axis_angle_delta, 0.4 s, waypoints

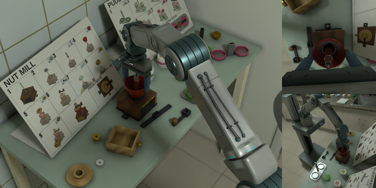R 688 -135 126, 0 0 -100, 98 18 0, 87. Camera -113 550 1095, 54 -47 -70, -67 -74 -1

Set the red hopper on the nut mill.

position: 0.0 0.0 -0.1; gripper: 10.9
